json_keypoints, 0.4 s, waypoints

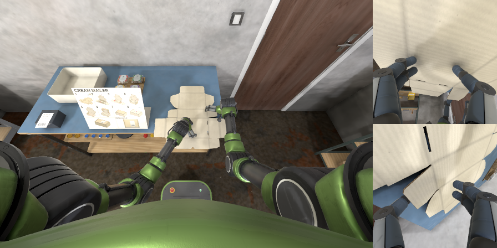R 650 -183 852, 41 49 -77, 5 83 56, 71, tips 0 -46 145, 12 43 147, -12 42 147. L 517 -45 824, 13 -40 -91, 98 17 7, 70, tips 0 44 146, 12 -44 147, -12 -42 147. Base. Head 0 62. Camera 96 -1 1696, 47 0 -88, 0 -100 0
{"right": {"points": [600.0, -241.5, 944.5, 647.6, -220.5, 827.1, 651.7, -144.7, 877.8], "thumb": [0.0, -45.6, 145.5], "index": [11.5, 43.1, 146.6], "middle": [-11.5, 42.4, 146.7]}, "left": {"points": [501.6, 2.8, 932.9, 561.5, -37.2, 827.0, 473.1, -52.9, 821.1], "thumb": [0.0, 44.0, 145.5], "index": [11.5, -43.6, 146.5], "middle": [-11.5, -42.5, 146.7]}, "base": [0.0, 0.0, 0.000], "head": [0.001, 1.081]}

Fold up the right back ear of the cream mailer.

{"right": {"points": [601.2, -233.0, 962.4, 649.5, -185.5, 853.7, 633.1, -119.7, 911.9], "thumb": [0.0, -43.3, 145.5], "index": [11.5, 42.9, 146.6], "middle": [-11.5, 42.7, 146.7]}, "left": {"points": [519.3, 7.6, 917.8, 563.8, -37.2, 806.5, 476.3, -52.5, 813.3], "thumb": [0.0, 43.8, 145.7], "index": [11.5, -41.5, 147.3], "middle": [-11.5, -43.1, 146.7]}}
